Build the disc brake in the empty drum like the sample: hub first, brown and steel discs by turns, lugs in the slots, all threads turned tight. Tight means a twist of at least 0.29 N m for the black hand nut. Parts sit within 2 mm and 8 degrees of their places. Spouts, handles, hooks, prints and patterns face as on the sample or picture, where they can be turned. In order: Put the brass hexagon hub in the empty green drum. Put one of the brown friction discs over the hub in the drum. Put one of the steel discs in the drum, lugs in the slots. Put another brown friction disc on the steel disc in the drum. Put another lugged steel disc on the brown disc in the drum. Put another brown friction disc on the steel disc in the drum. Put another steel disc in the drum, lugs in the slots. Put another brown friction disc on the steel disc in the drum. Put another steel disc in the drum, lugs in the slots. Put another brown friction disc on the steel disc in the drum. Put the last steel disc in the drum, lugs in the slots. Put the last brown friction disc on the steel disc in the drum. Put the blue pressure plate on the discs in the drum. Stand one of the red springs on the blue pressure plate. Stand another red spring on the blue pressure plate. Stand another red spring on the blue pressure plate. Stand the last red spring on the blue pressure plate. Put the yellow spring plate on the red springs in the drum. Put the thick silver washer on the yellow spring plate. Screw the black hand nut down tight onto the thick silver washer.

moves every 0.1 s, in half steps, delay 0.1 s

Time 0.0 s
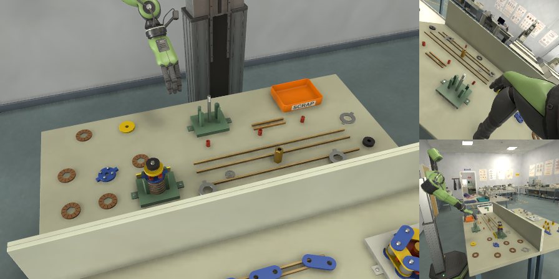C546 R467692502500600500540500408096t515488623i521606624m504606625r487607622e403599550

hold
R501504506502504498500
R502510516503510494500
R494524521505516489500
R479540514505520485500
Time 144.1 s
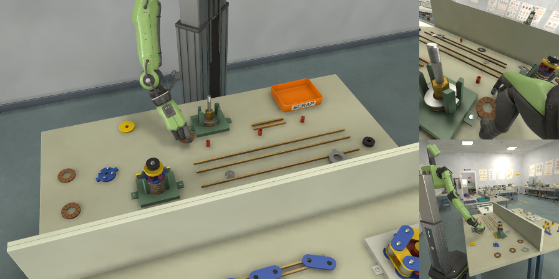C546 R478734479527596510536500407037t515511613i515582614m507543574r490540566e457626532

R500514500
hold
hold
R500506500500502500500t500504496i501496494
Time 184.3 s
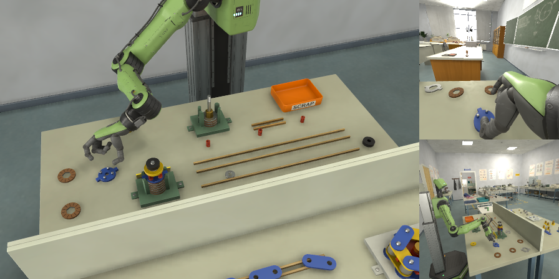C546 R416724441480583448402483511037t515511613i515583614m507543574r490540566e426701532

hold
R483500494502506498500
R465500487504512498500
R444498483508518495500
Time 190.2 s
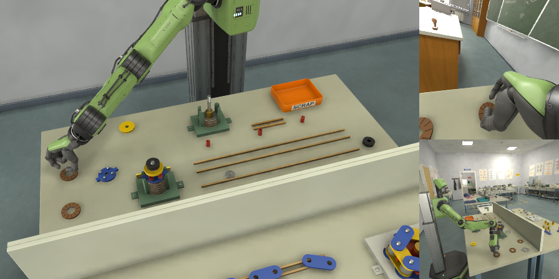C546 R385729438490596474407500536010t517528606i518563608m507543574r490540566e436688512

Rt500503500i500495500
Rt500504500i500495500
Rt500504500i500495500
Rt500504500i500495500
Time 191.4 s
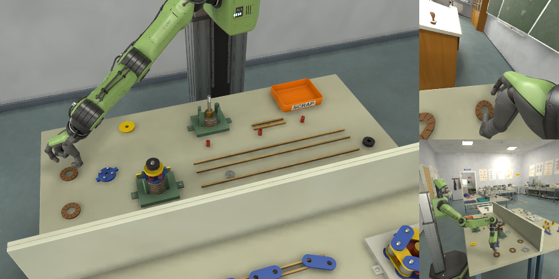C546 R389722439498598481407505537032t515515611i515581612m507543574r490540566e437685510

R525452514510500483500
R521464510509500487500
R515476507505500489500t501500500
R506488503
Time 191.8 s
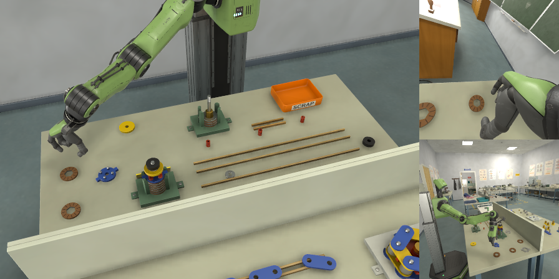C546 R394714441509599487409513538037t514511613i515583614m507543574r490540566e437679507

R502496502
hold
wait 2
R496510500499504506500
R490524501495510511500
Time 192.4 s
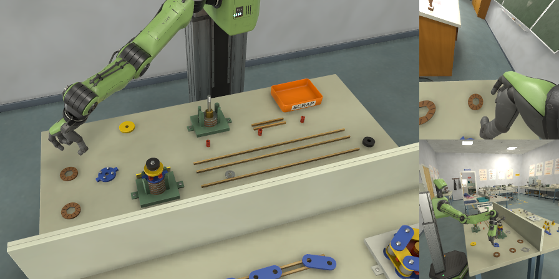C546 R395713442510599488409514538037t515511613i515583614m507543574r490540566e438678506

R484538502490514517500
R480546504486518521500
R480550506484518524500
R483546508484516522500
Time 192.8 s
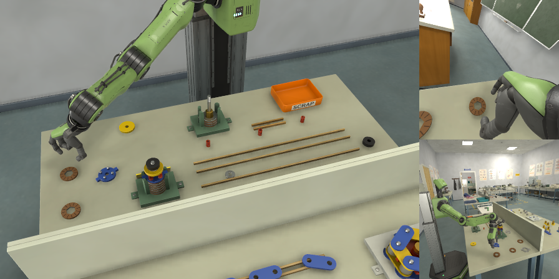C546 R391719442498598482412507546037t515511613i515583614m507543574r490540566e437683509

R487536507488512517500
R491524507491508513500
R496512504495504507500
hold
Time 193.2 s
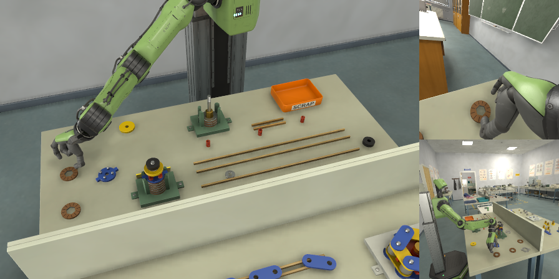C546 R388727443483595474416500554037t515511613i515583614m507543574r490540566e435690514

R500500500
hold
hold
hold
R497510492500492500500
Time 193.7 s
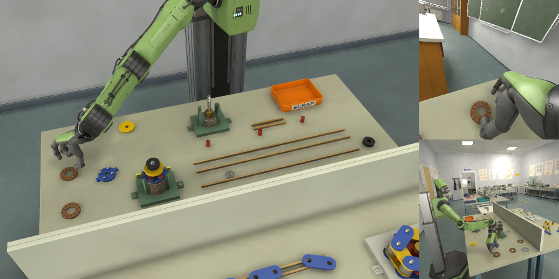C546 R387728443482595473416500554037t515511613i515583614m507543574r490540566e435690514

R492524485500484500500
R492534481500482500500
R494538484500486500500
R497532490500492500500
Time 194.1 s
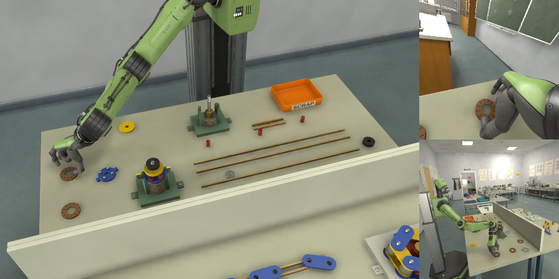C546 R386733440485595472411500546037t515511613i515583614m507543574r490540566e436691514

R500524496500496500500
R500512500
hold
Rt500499500
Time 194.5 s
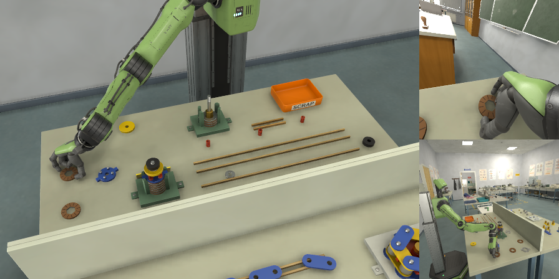C546 R386737439486595471410500543037t515511613i515583614m507543574r490540566e436692514

hold
Rt501503496i501496494
R500506500t501505494i501495493
R500508500i501495495
R500508500t500503497i500495499
R500508500500498500500t500501500i500499500
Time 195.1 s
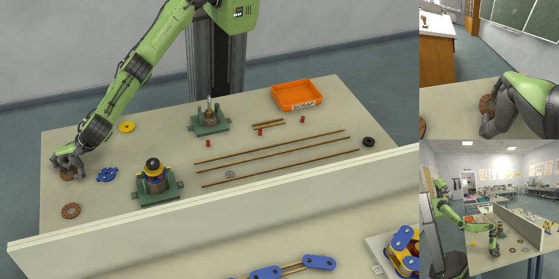C546 R386738439486595471410500543030t516516607i516578608m507543574r490540566e437692514

Rt499503500i500497499m500500498r500500499
R500508500500500500500t499504500i500495499m500500497r500500497
Rm500500497
R500506500m500500497r500500497
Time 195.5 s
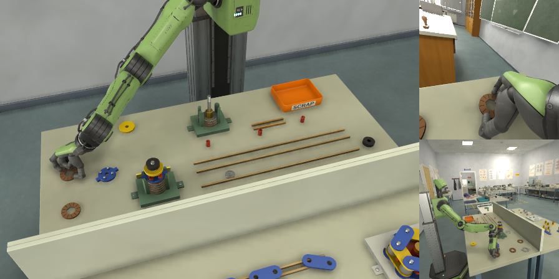C546 R386738439486594470410500543030t516516607i516578607m507543572r490540564e437692514

R500498500m500500497r500500497
R500486500502502500500
R500466500m500500497r500500497
R506446499
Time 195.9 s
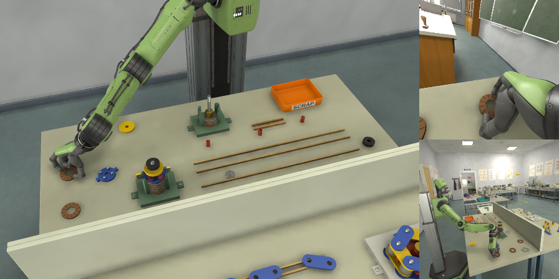C546 R386737439486595471410500544030t516516608i516578608m507543569r490540561e437692514

R523434494500494502500t500505499m500500497r500501497
R545434486502484504500
R567454483505474506500m500501498
R583478484507468507500m500501498r500501499
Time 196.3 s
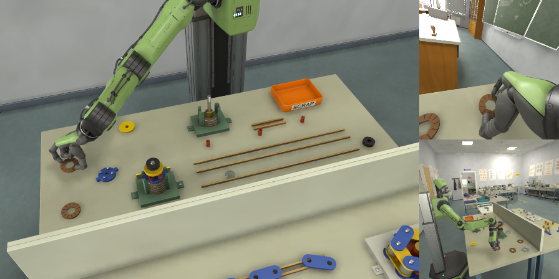C546 R392724437486595471407498537030t516516608i516578608m507543566r490541557e435690514

R593496489507464507500
R594502495507464505500
R597504503509464505500
R597506509509462505500
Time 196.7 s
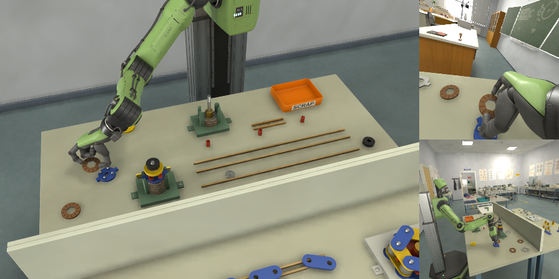C546 R410723436488595473401491513031t516516608i516578608m507544564r490542557e436697517

R598506516507462505500
R597508523506464503500
R589508527506468503500
R581508530506470503500
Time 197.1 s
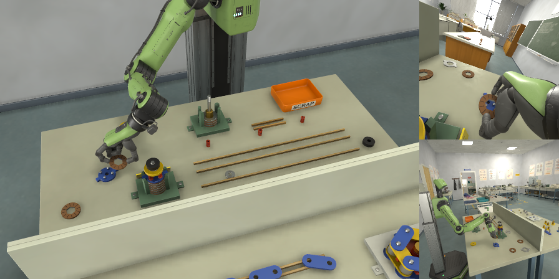C546 R430724440491596475402488487031t516516608i516578608m507544564r490542557e437704522

R563504526506476501500
R542502520504484502500
R523502508502492500500
hold
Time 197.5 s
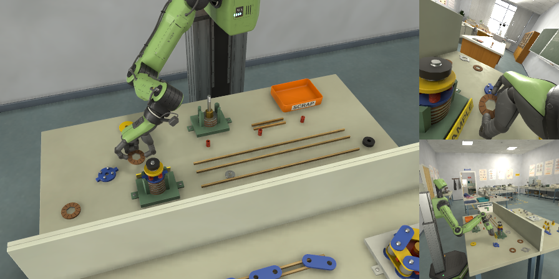C546 R441725445493597477405487471031t516516608i516578608m507544564r490542557e438708526

hold
R500500500
hold
R500494500
R500484500e500484500
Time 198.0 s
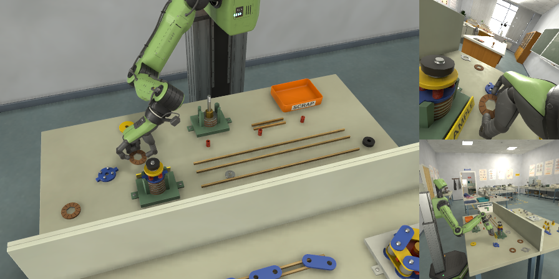C546 R442725445494597477405487471031t516516608i516578608m507544564r490542557e439709526

R500472500e500470500
R500460502e500460502
R500454502e500456500
R500444500e500452496
